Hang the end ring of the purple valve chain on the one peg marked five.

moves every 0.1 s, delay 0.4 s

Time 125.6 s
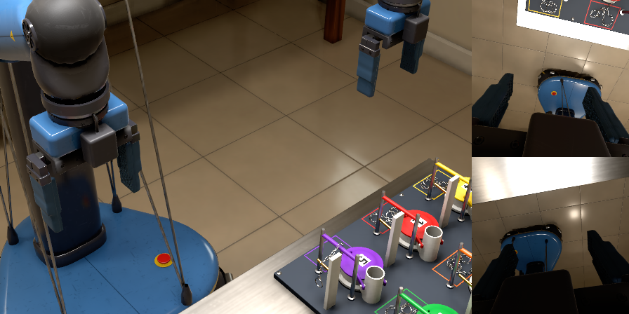C538 R460643412500600500424500435094e417610474 L562655497500600500424500435094e506611552

hold
B502500500
B506500500
B512500500
B518500500
B522500500
B526500500
B528500500
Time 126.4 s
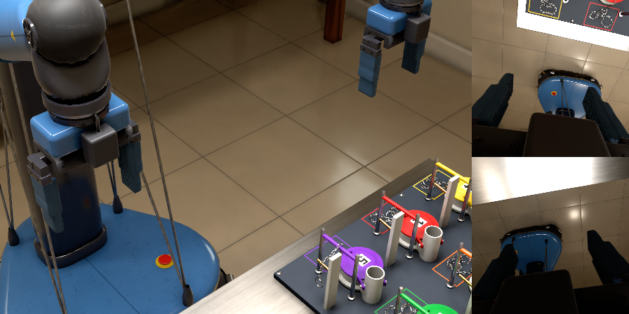C538 R461643410500600500424500435094e419610472 L563655496500600500424500435094e507611550

B529500500
B528500500
R499499501 B527500500
B524500500
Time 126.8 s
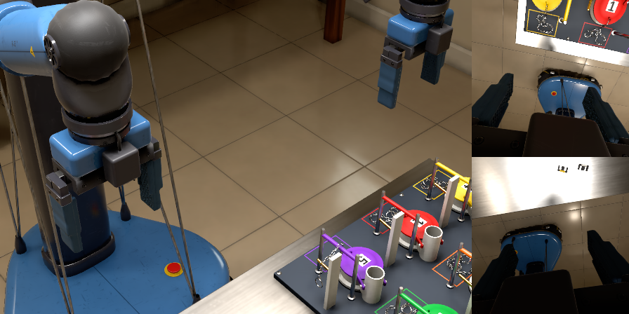C538 R469643401500600500424500435094e426610464 L571655486500600500424500435094e514611541

B520500500
B515500500
B509500500
hold
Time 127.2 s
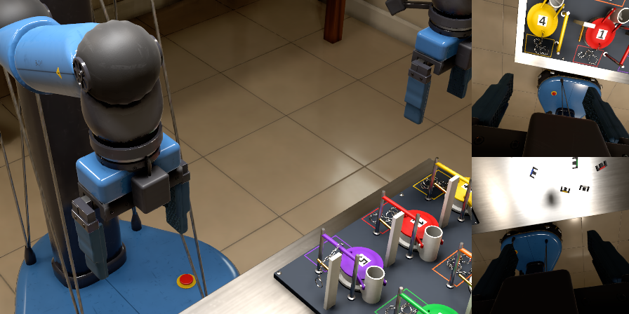C538 R476643392500600500424500435094e434610455 L579655477500600500424500435094e522611532

hold
hold
hold
hold
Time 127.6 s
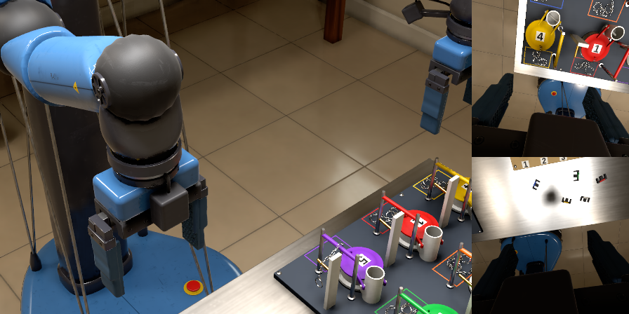C538 R479644388500600500424500435094e436610451 L582655474500600500424500435094e525611529

hold
hold
hold
hold
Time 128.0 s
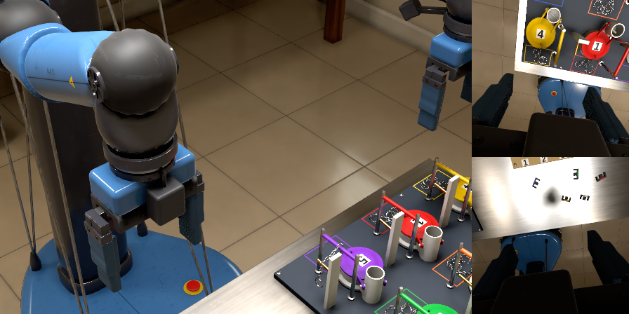C538 R479643389500600500424500435094e436610452 L581655474500600500424500435094e525611529

R505503508498499498460
R512509516497498496460
R518514523496497495460
R522517527494497494500
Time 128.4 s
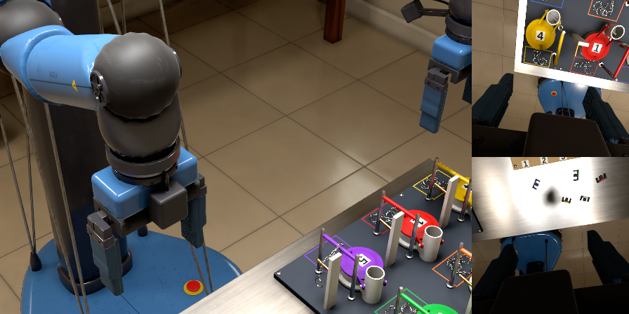C538 R479643389500600500424500435094e436610452 L581655474500600500424500435094e525611529

R527521532492496492460
R529523535492495490460
R530525535492495490469
R530527533491495490500
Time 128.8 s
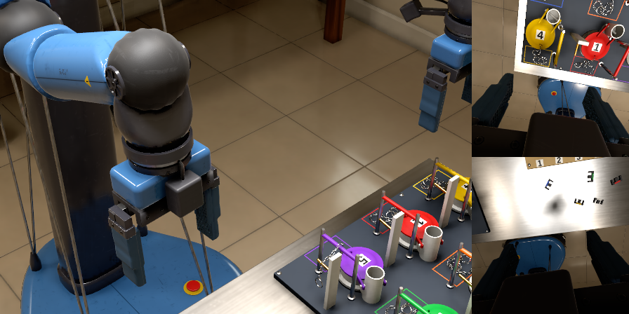C538 R488650400509599492427501432070e434615461 L581655474500600500424500435094e525611529

R531528531491495490500
R532530529491495490500
R533532526491495489500
R531534522491495489500
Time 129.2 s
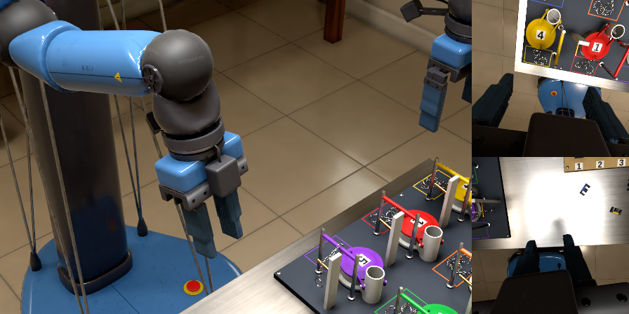C538 R500660413522596481432501427032e428621475 L581655474500600500424500435094e525611529

R527531515493495491500
R522527509494496493500
R515521503495497494500
R510515500497498496500
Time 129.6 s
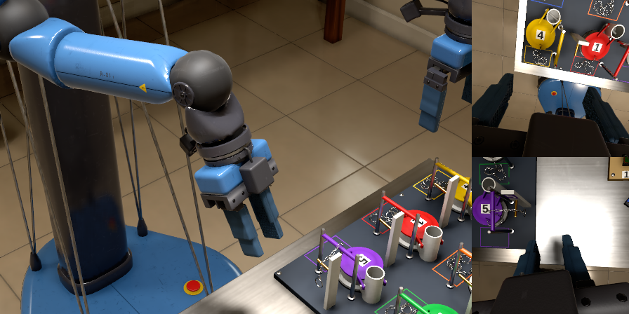C538 R514674424537588471438501422032e424623483 L581655474500600500424500435094e525611529

R505507499
hold
R500500500
hold
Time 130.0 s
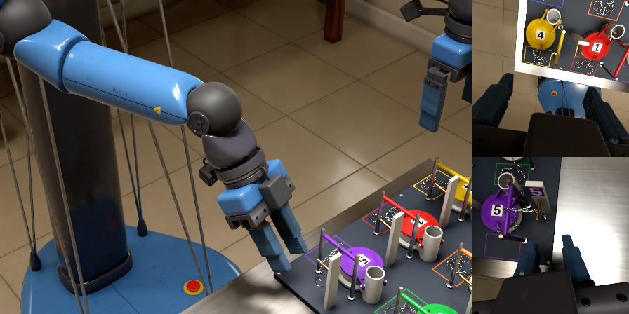C538 R522684426546582467441500419032e425623483 L581655474500600500424500435094e525611529

R501500499
R505504497
R508509494500500500490
R510511493
R510511493
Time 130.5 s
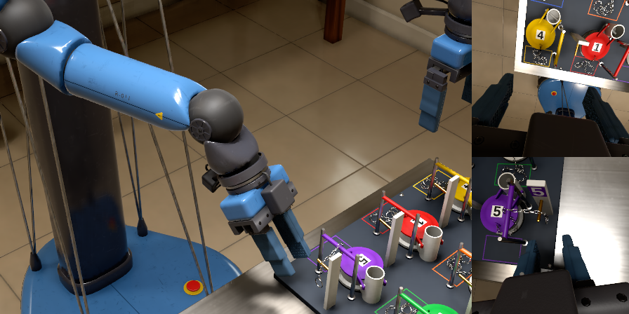C538 R522685426546582467442500419032e426622483 L581655474500600500424500435094e525611529

R508509495
R505505497
hold
hold
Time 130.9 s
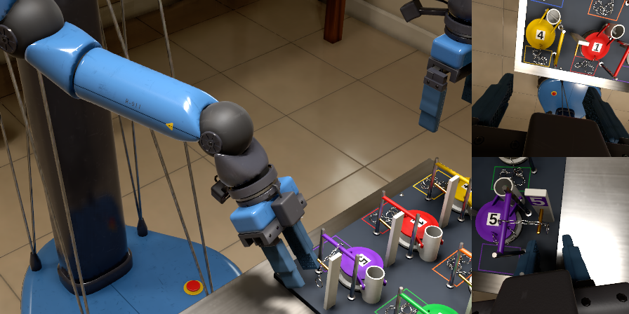C538 R526689423546582467442500419024e431621480 L581655474500600500424500435094e525611529

R499500500500499500478
R500500500
hold
hold
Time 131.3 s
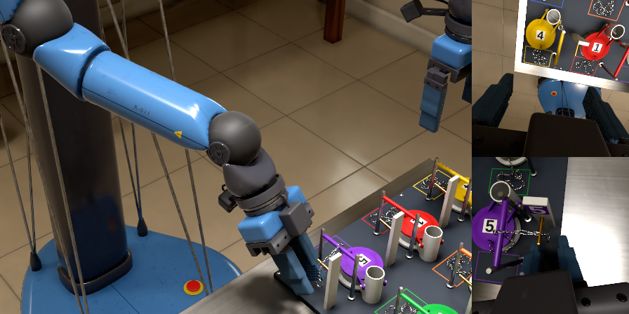C538 R528691422546582467442500419022e433620479 L581655474500600500424500435094e525611529

hold
hold
R495498500498495503500
R491496499497490507500
R491493497497487510500
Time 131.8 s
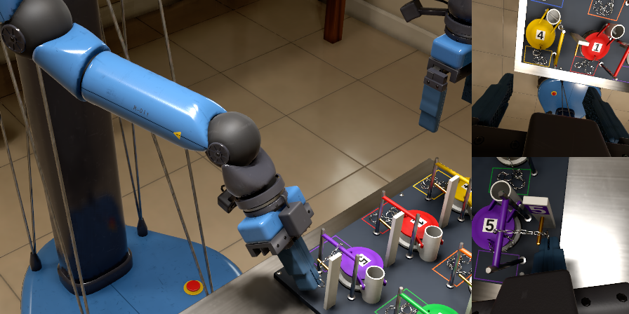C538 R528691422547582467442500418000e433620479 L581655474500600500424500435094e525611529

R492490496497486511500
R493487496497486511500
R494485496497486511500
R496483497497486511500
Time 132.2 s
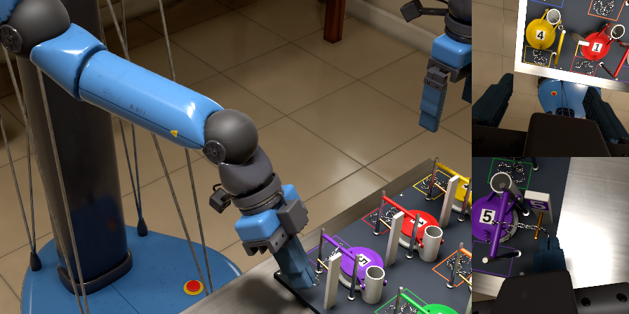C538 R525689422543585470453492412000e432620479 L581655474500600500424500435094e525611529

R499483499497486511500
R502484500496486511500
R504486501496486511500
R505488502497486511500
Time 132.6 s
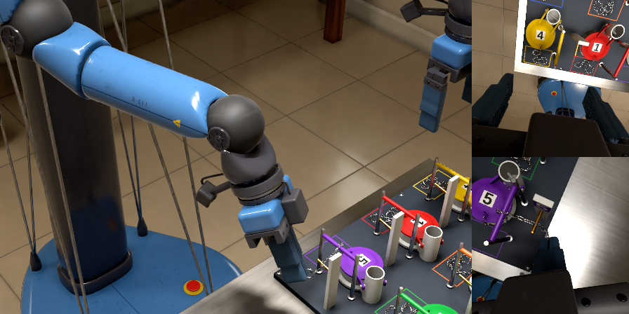C538 R522682420533591475479481404000e434619477 L581655474500600500424500435094e525611529

R505492503497486511500
R504495504497485510500
R501498504497486511500
R499501504497486511500
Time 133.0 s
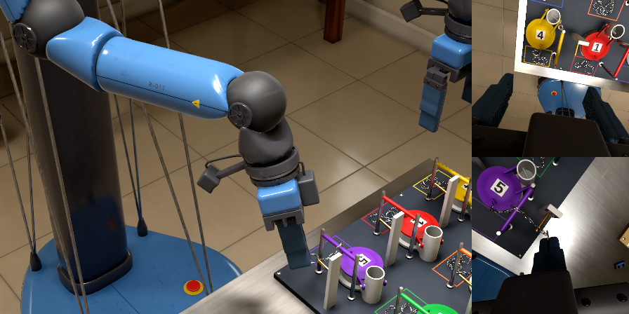C538 R524676421523594476504475403000e440617474 L581655474500600500424500435094e525611529

R498504503497486511500
R498506501497486511500
R499506500497486510500
R500505499497488509500
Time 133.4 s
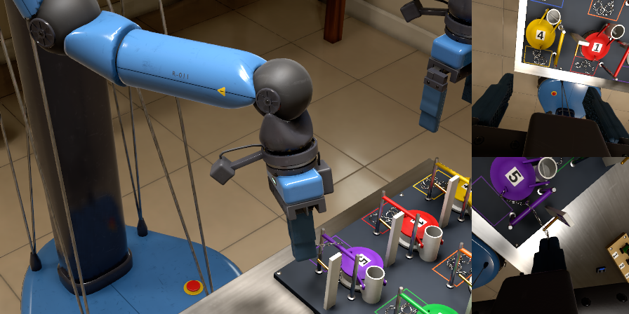C538 R524676422513596476526473407000e446614473 L581655474500600500424500435094e525611529

R500504499497490507500
R501502499
R500501500500499501500
hold
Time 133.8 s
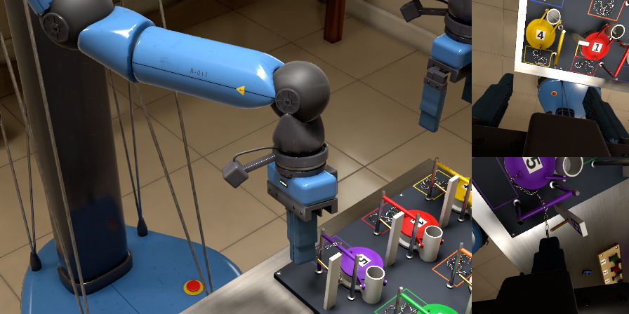C538 R524678422503596473549475416000e450612472 L581655474500600500424500435094e525611529

R499499500500500500500
hold
R500500500
hold
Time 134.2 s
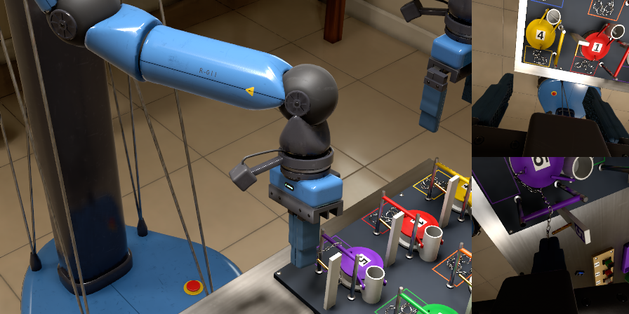C538 R524679422502596472553476419000e452611472 L581655474500600500424500435094e525611529

hold
R502500498
R503500496
R504501494
R504501494
R504501495
R504501496
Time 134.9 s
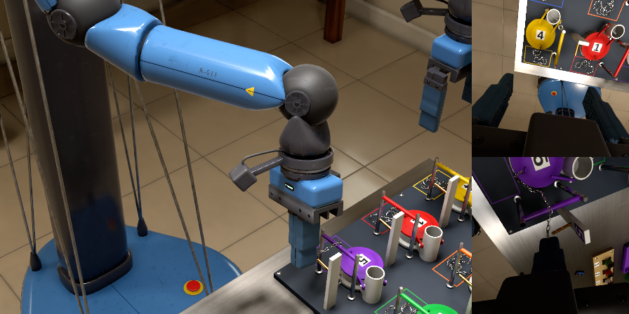C538 R525679421502596472553476419000e452610471 L581655474500600500424500435094e525611529

R503501497
R501501498
hold
hold
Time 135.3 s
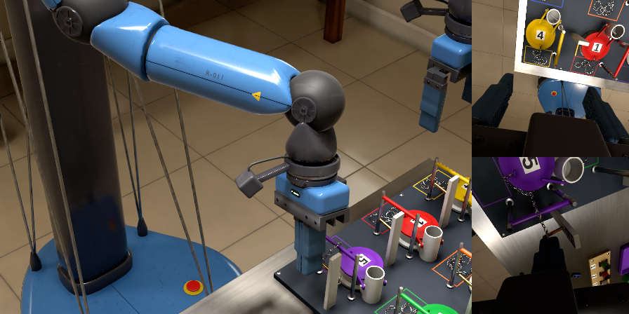C538 R526680419502596472553476419000e455608470 L581655474500600500424500435094e525611529

R500500500500500500510
R500500500500500500507
hold
hold
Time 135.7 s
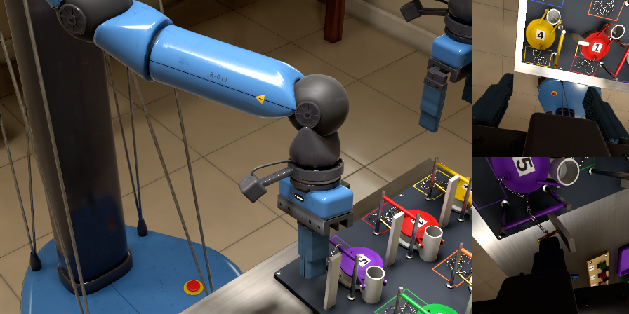C538 R527680418502596472553476419000e456608469 L581655474500600500424500435094e525611529

hold
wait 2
R497499498
R492499495
R486495492
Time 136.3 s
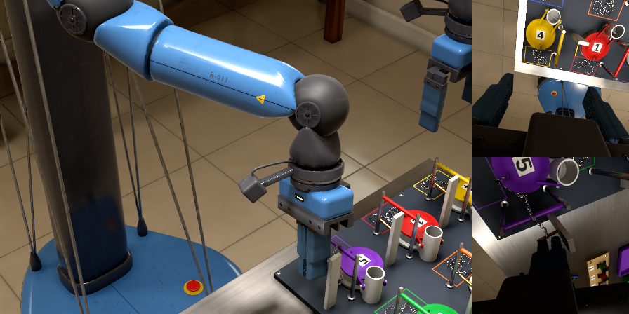C538 R527680418502596472553476419005e456608469 L581655474500600500424500435094e525611529

R480489490500500500540
R476476491500500500540
R475463494500500500540
R480462496500500500540
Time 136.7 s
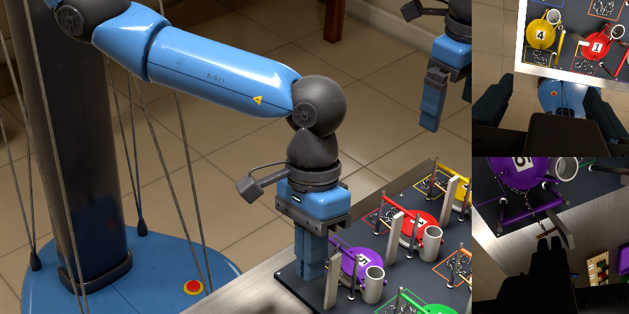C538 R525680416502596472553476419005e453609469 L581655474500600500424500435094e525611529

R487469499500500501534
R494482500
R499494500
hold
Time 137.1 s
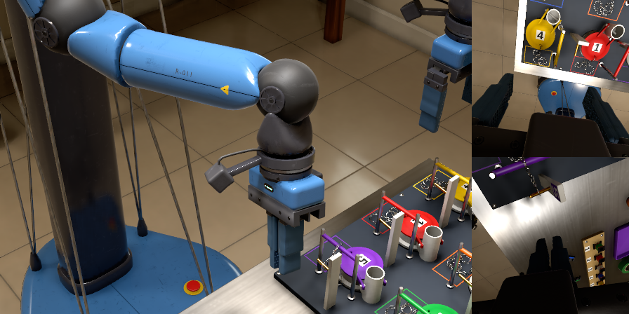C538 R515667413503596472553475419023e444614471 L581655474500600500424500435094e525611529

hold
hold
hold
hold
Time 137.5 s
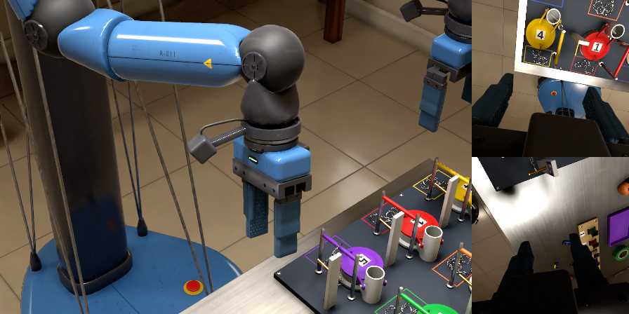C538 R512661413502596472554476419050e444615471 L581655474500600500424500435094e525611529

hold
hold
hold
hold
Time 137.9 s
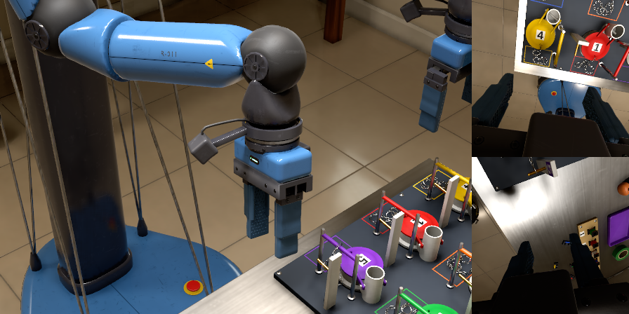C538 R512661413502596472554476419050e444614471 L581655474500600500424500435094e525611529

hold
hold
hold
hold
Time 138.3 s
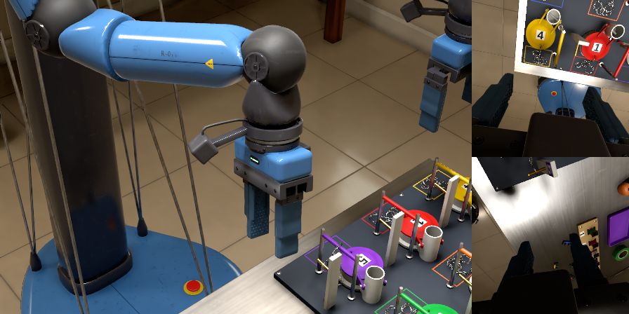C538 R513661413501596472554476419050e444614471 L581655474500600500424500435094e525611529

hold
hold
hold
hold
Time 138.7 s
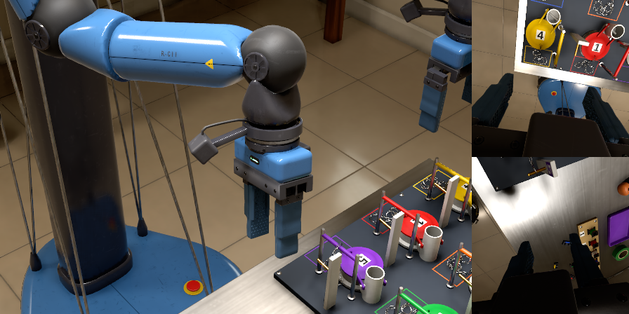C538 R512661413502596472554476419050e444614471 L581655474500600500424500435094e525611529

done
